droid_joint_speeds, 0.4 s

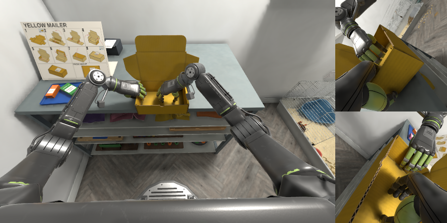R joints 50 13 -41 74 64 -77 -53, 547 -13 18, 15 0 -99, 6 100 1, 46, tips 15 16 124, 21 76 125, 4 77 125, -12 78 122, -28 80 109. L joints 41 28 -29 76 82 -75 -84, 561 143 21, 34 -19 -92, 10 98 -17, 5, tips 15 -42 122, 21 -61 124, 4 -62 123, -12 -62 121, -28 -63 109. Torso joints 376. Base. Head -1 54. Camera 93 0 536, 59 -1 -81, -2 -100 0

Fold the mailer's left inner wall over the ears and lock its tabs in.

[0.00, 0.00, 0.00, 0.00, 0.00, 0.00, 0.00, 0.45, 0.000, 0.000, 0.000, -0.002, 0.003, 0.001, 0.000, 0.000, 0.000, 0.000, 0.000, 0.000, 0.000, 0.000, 0.000, -0.06, 0.04, 0.00, 0.15, -0.09, 0.10, 0.00, 1.00, -0.002, 0.019, 0.013, 0.000, -0.010, 0.004, 0.000, -0.003, 0.005, 0.000, 0.004, -0.002, 0.000, 0.000, 0.000, 0.000, 0.000, 0.000, 0.000, 0.00, 0.00]
